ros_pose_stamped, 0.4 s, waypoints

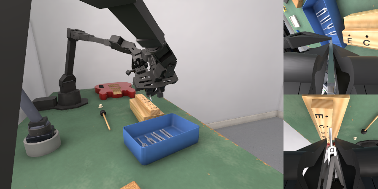R 383 -24 144, 7 74 -67, -100 3 -8, 13. L 383 8 166, 3 -68 -73, 36 70 -63, 4. Camera 152 -547 302, 34 90 -27, 93 -36 -4
right_pose: {position: {x: 0.3835, y: -0.0238, z: 0.1436}, orientation: {x: -0.650, y: 0.643, z: 0.254, w: 0.315}}
right_gripper: {position: 0.0132}
left_pose: {position: {x: 0.3826, y: 0.0080, z: 0.1659}, orientation: {x: 0.162, y: 0.917, z: -0.355, w: 0.082}}
left_gripper: {position: 0.0039}

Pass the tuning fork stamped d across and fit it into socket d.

right_pose: {position: {x: 0.3841, y: -0.0278, z: 0.1424}, orientation: {x: -0.650, y: 0.654, z: 0.244, w: 0.299}}
right_gripper: {position: 0.0277}
left_pose: {position: {x: 0.3816, y: 0.0124, z: 0.1640}, orientation: {x: 0.162, y: 0.923, z: -0.342, w: 0.075}}
left_gripper: {position: 0.0000}
